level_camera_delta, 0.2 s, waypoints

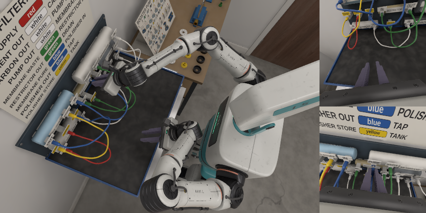R -190 805 427, -66 71 25, 36 0 93, 11. L 22 940 230, -68 72 9, 16 3 99, 24. Base. Camera 1030, 9 92 37, 100 -10 0

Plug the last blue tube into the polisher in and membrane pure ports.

R497500501500500500489 L500500500 B500500500
